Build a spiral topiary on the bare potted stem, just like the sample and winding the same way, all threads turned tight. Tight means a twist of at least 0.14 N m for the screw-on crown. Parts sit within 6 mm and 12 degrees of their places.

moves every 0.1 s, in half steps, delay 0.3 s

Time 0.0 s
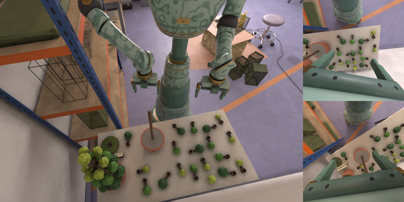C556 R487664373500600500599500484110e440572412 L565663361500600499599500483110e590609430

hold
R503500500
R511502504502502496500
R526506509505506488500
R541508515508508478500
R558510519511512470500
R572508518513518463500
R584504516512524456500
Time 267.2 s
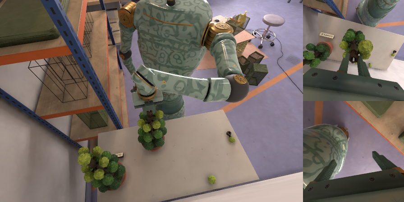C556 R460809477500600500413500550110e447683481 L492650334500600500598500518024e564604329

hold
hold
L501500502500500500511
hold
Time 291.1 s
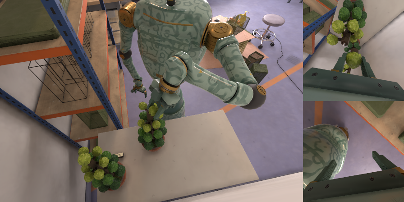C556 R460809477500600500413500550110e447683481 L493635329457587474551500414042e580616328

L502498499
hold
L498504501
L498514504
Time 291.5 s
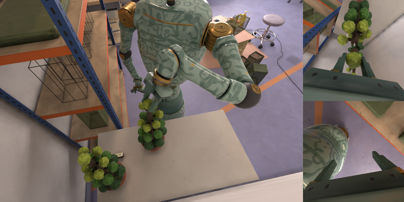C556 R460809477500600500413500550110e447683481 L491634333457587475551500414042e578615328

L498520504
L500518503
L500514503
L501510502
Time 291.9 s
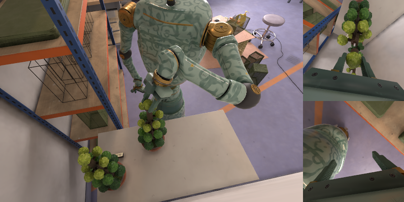C556 R460809477500600500413500550110e447683481 L490635333457587475551500414042e578616328

L500508500e498514501
L500508500
L500506500
hold
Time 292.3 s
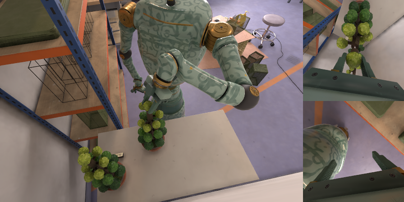C556 R460809477500600500413500550110e447683481 L490639333457587475551500414042e578619329

hold
hold
L500506500
L500510500
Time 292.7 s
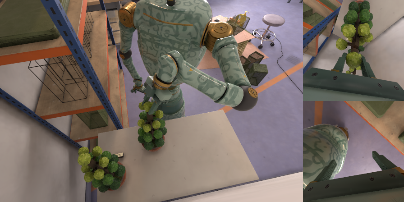C556 R460809477500600500413500550110e447683481 L490640333457587475551500414042e578620329

L500508500
hold
hold
L502502499500500500512
hold
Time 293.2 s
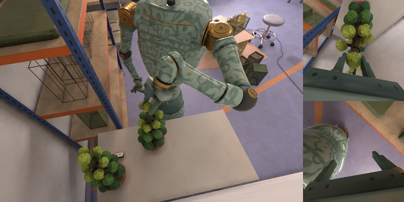C556 R460809477500600500413500550110e447683481 L490641334457587475551500414042e578621329

hold
L500500500
L501500502505500493500
L503500503511500483500
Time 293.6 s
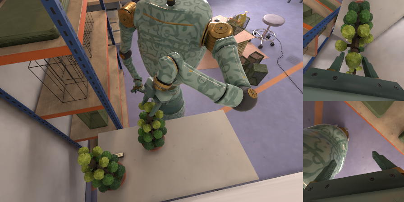C556 R460809477500600500413500550110e447683481 L490641333457587475551500414054e579621329

L504498505517500473500
L504498505518500469500
L505498503520500470500
L505498503518500472500
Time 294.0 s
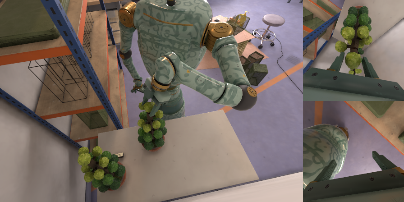C556 R460809477500600500413500550110e447683481 L491642334467593481551500414054e575616328

L505496503517500470500
L504496505517500470500
L503496503516478479500
L501498502509434489500e485468504
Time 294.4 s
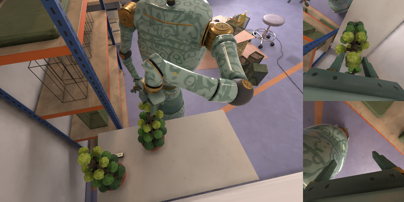C556 R460809477500600500413500550110e447683481 L492641334489599494551500414054e567606328

L501498502503404497500
L500498500500394500500
L500498500500394500500
L500498500500394500500e508466506
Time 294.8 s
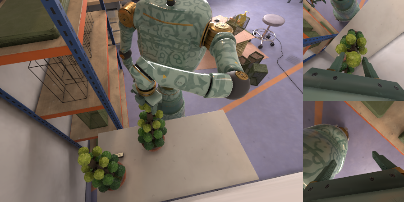C556 R460809477500600500413500550110e447684481 L492641335500600501582500442054e563598329

L500500500500418500500
L500500500500460500500
L501498502
hold
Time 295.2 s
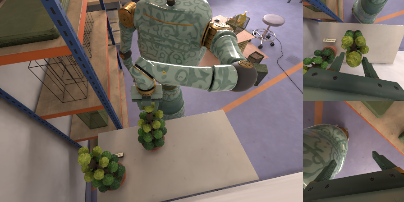C556 R460809477500600500413500550110e447683481 L492641334500600500599500512054e564591331

hold
L500500500
L500500500500500500494
hold
L500500500500500500494
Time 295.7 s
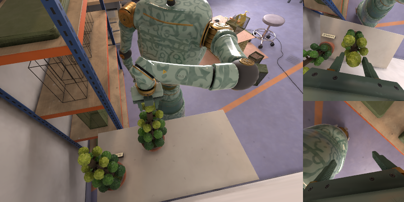C556 R460809477500600500413500550110e447683481 L492641335500600500599500516054e565590331

hold
L500500500500500500494
hold
L500500500500508500494
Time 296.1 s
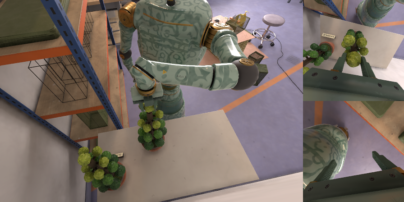C556 R460809477500600500413500550110e447683481 L492641334500600500599500516043e565590331

L500498500500544500500
L500498500500582500500
L500498500498600501500
L500498500498604501500e492540494
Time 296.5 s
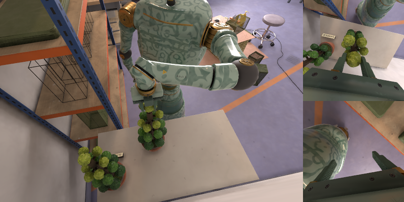C556 R460809477500600500413500550110e447683481 L492641334500600500599500510042e564592330

L500498500500604500500
L500498500501604502500
L500498500500604503500e495542497
L500498500500604503500
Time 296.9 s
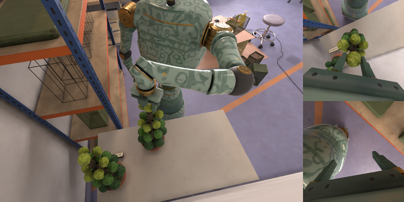C556 R460809477500600500413500550110e447683481 L492641335500600500580500440042e563599329

L500498500498604501500
L500498500500604500500e490520501
L500498500500604500500e500506500
L500498500498604501500e500500500
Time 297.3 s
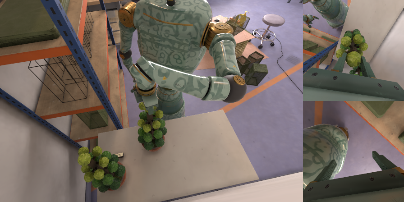C556 R460809477500600500413500550110e447683481 L492641335500600500515500401042e561607329

L500500500498604501500e500502500
L500500500498604501500e500500500
L500500500498604501500e500498500
L500500500498606501500e500502500
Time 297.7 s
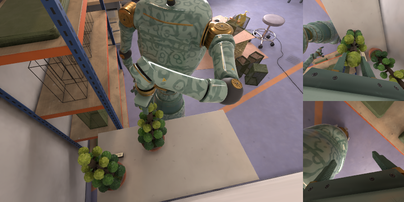C556 R460809477500600500413500550110e447683481 L492641335500600500441500419042e561608329

L500500500498606501500e500502500
L500500500500604503500e504500499
L500500500500604503500e504504499
L500500500500604503500e500506500
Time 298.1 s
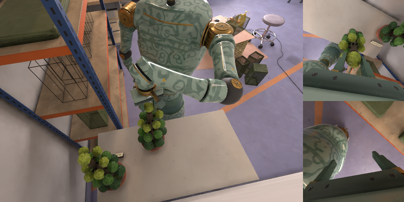C556 R460809477500600500413500550110e447683481 L492641335501600501401501485042e561608329

L500500500500604503500e503504500
L500500500500606503500e500502500
L500500500500604503500e504504499
L500500500500604503500e504504499
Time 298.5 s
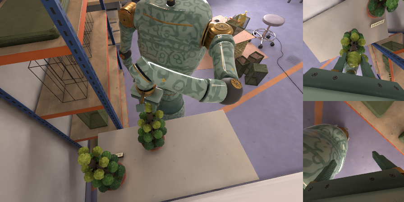C556 R460809477500600500413500550110e447684481 L492641335501600500414500551042e561608329

L500500500501604502500e500502500
L500500500501598502500e500498500
L500500500501562502500
hold
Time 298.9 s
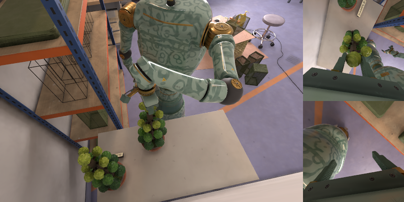C556 R460809477500600500413500550110e447684481 L492641335500600500484500599042e561608329

L500500500500504500500
hold
L500500500500500500512
hold
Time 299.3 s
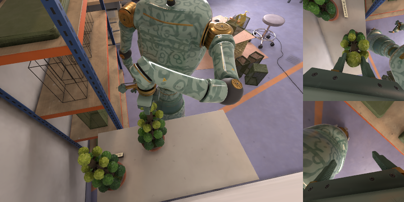C556 R460809477500600500413500550110e447684481 L492641335500600500521500598042e561608329

hold
hold
L501500502500492500500
L501498502502456499500
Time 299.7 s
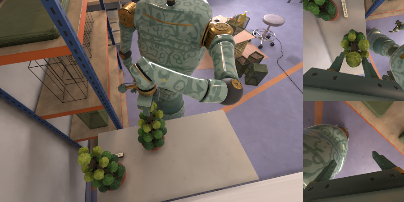C556 R460809477500600500413500550110e447684481 L492641335500600500522500598054e561609329

L500498500502418499500
L498498501500400500500
L500498503500396500500
L501496502500396500500
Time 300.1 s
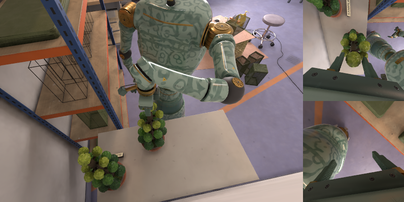C556 R460809477500600500413500550110e447684481 L492641335500600500490500599054e562605329

L501496502500396500500
L500498500500396500500
L500498500502396499500
L500498500502396499500
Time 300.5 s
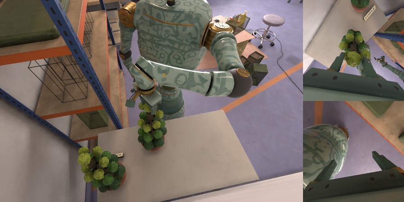C556 R460809477500600500413500550110e447684481 L492641335500600500423500563054e564596330

L500500503500396500500
L501500502500398500500
L501498502502396499500
L500498500502396499500
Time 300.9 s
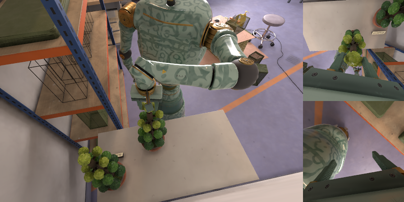C556 R460809477500600500413500550110e447684481 L492641335500600500400500490054e565588331

L498498501500396500500
L498500501500396500500
L501500502502396499500
L501498502502398499500e492456522
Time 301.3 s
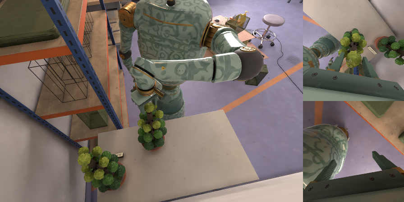C556 R460809477500600500413500550110e447684481 L492641335500600500436500423054e564580334

L501498502500396500500
L500498500500396500500e494470518
L500500500502396499500e497492505
L500500500502396499500e498498501
